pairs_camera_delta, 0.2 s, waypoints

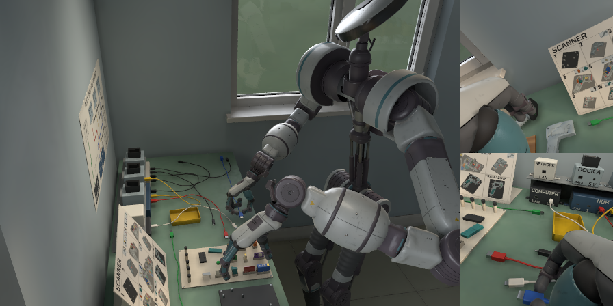R 44 273 1902, 6 99 9, -100 7 -7, 2, tips 24 40 133, 27 72 136, 9 54 82. L 48 311 1214, -1 87 49, 89 -22 40, 119, tips 21 13 152, 30 -130 154, 6 -130 154. Base. Camera 1911, 1 -87 -49

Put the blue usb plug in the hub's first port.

R: position x=+0 y=-1 z=-1 grip=-2 thumb thumb_x=+3 thumb_y=+18 thumb_z=-9 index index_x=+4 index_y=-17 index_z=-10 middle middle_x=+0 middle_y=+0 middle_z=-2 | L: position x=+0 y=-1 z=+0 rotation rx=+0.0 ry=+0.0 rz=+0.0 thumb thumb_x=+0 thumb_y=+0 thumb_z=+0 middle middle_x=+0 middle_y=+0 middle_z=+0 | base forward=+0 left=+0 turn_left=+0.0
